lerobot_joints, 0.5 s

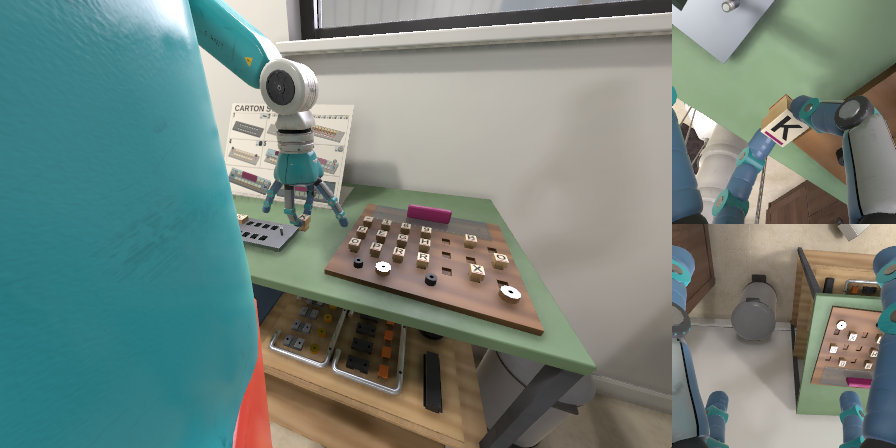R joints 99 38 -52 83 102 -116 -19, 450 -108 410, -1 0 -100, 0 100 0, 126, tips 0 -73 123, 72 0 123, 0 72 123, -72 0 123. L joints 52 106 -85 134 -102 54 83, 258 443 85, 1 0 -100, 77 63 0, 18, tips 0 15 123, 84 0 117, 0 -16 123, -84 0 117. Torso joints 472. Base. Head 60 30. Camera 122 78 291, 43 75 -50, 87 -50 0
{"right_j1.pos": 98.9, "right_j2.pos": 37.9, "right_j3.pos": -51.7, "right_j4.pos": 83.1, "right_j5.pos": 101.6, "right_j6.pos": -115.5, "right_j7.pos": -19.0, "right_grip.pos": 100, "right_thumb_x.pos": 0.0, "right_thumb_y.pos": -72.6, "right_thumb_z.pos": 123.2, "right_index_x.pos": 72.4, "right_index_y.pos": 0.0, "right_index_z.pos": 123.3, "right_middle_x.pos": 0.0, "right_middle_y.pos": 72.4, "right_middle_z.pos": 123.3, "right_ring_x.pos": -72.4, "right_ring_y.pos": 0.0, "right_ring_z.pos": 123.3, "left_j1.pos": 52.2, "left_j2.pos": 106.1, "left_j3.pos": -84.7, "left_j4.pos": 134.0, "left_j5.pos": -101.8, "left_j6.pos": 54.1, "left_j7.pos": 83.3, "left_grip.pos": 14, "left_thumb_x.pos": 0.0, "left_thumb_y.pos": 15.0, "left_thumb_z.pos": 123.2, "left_index_x.pos": 83.9, "left_index_y.pos": 0.0, "left_index_z.pos": 117.5, "left_middle_x.pos": 0.0, "left_middle_y.pos": -16.4, "left_middle_z.pos": 122.9, "left_ring_x.pos": -84.0, "left_ring_y.pos": 0.0, "left_ring_z.pos": 117.4, "t1.pos": 472.5, "forward.pos": 0.0, "left.pos": 0.0, "turn_left.pos": 0.0, "pan.pos": 59.9, "tilt.pos": 30.0}

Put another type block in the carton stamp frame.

{"right_j1.pos": 98.9, "right_j2.pos": 37.9, "right_j3.pos": -51.7, "right_j4.pos": 83.1, "right_j5.pos": 101.6, "right_j6.pos": -115.5, "right_j7.pos": -19.0, "right_grip.pos": 100, "right_thumb_x.pos": 0.0, "right_thumb_y.pos": -72.5, "right_thumb_z.pos": 123.2, "right_index_x.pos": 72.3, "right_index_y.pos": 0.0, "right_index_z.pos": 123.3, "right_middle_x.pos": 0.0, "right_middle_y.pos": 72.3, "right_middle_z.pos": 123.3, "right_ring_x.pos": -72.3, "right_ring_y.pos": 0.0, "right_ring_z.pos": 123.3, "left_j1.pos": 44.4, "left_j2.pos": 120.1, "left_j3.pos": -90.7, "left_j4.pos": 123.8, "left_j5.pos": -87.6, "left_j6.pos": 40.4, "left_j7.pos": 53.2, "left_grip.pos": 2, "left_thumb_x.pos": 0.0, "left_thumb_y.pos": -2.5, "left_thumb_z.pos": 113.1, "left_index_x.pos": 76.3, "left_index_y.pos": 0.0, "left_index_z.pos": 121.3, "left_middle_x.pos": 0.0, "left_middle_y.pos": 8.1, "left_middle_z.pos": 107.4, "left_ring_x.pos": -76.4, "left_ring_y.pos": 0.0, "left_ring_z.pos": 121.1, "t1.pos": 472.4, "forward.pos": -0.3, "left.pos": 0.0, "turn_left.pos": 0.0, "pan.pos": 59.9, "tilt.pos": 30.0}
